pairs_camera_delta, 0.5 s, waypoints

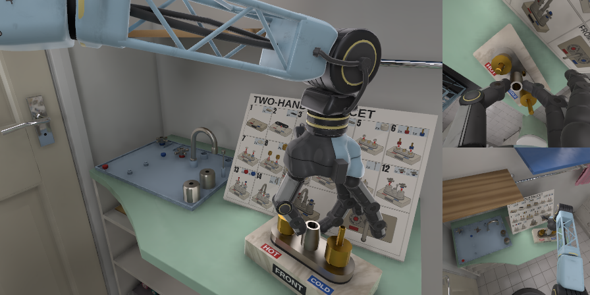R 162 134 481, 2 91 41, 100 -5 6, 19, tips 0 -22 175, 30 103 172, 0 20 177, -30 103 172. Camera 1250, -1 -92 -40

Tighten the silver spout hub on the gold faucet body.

position x=+0 y=+1 z=+0 rotation rx=+0.0 ry=+0.3 rz=+0.3 grip=+5 thumb thumb_x=+0 thumb_y=-3 thumb_z=+0 index index_x=+0 index_y=-1 index_z=+1 middle middle_x=+0 middle_y=+3 middle_z=+0 ring ring_x=+0 ring_y=+0 ring_z=+1
